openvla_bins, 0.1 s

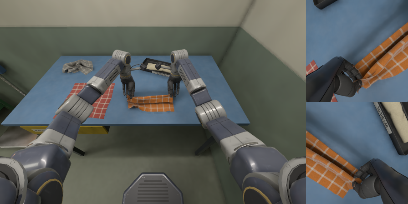R 112 -40 717, 2 97 23, -3 -23 97, 0, tips 16 44 122, 20 58 125, 4 55 123, -12 52 122, -27 54 109. L -134 -33 708, -2 97 23, -3 23 -97, 0, tips 16 -43 122, 20 -57 125, 4 -57 125, -12 -53 122, -27 -55 109. Base. Head 0 52. Camera 1462, 0 -61 -79

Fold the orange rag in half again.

127 123 133 135 128 128 0 128 128 128 128 128 128 128 128 128 128 128 128 128 128 128 128 123 133 135 128 128 0 128 128 128 128 128 128 128 128 128 128 128 128 128 128 128 128 128 128 128 128
